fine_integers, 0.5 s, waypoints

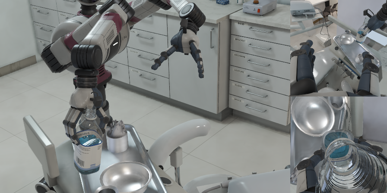R 455 -601 151, 9 -33 -94, -49 -84 24, 62, tips 0 -42 145, 23 39 147, 0 38 147, -23 30 146. L 612 -295 272, 15 -88 -45, -98 -17 0, 126, tips 0 76 145, 23 -74 147, 0 -74 147, -23 -74 147. Camera 1152 -1448 814, -45 77 -45, 88 47 -6
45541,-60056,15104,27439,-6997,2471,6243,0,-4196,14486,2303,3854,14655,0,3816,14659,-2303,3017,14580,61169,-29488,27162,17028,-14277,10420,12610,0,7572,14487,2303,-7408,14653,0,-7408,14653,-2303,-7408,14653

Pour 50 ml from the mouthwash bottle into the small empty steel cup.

44183,-56101,14849,28120,-5102,7066,4760,0,-2214,14100,2303,2735,14446,0,2417,14459,-2303,2762,14525,61117,-29453,27212,16966,-14298,10464,12610,0,7574,14486,2303,-7409,14653,0,-7410,14653,-2303,-7410,14653
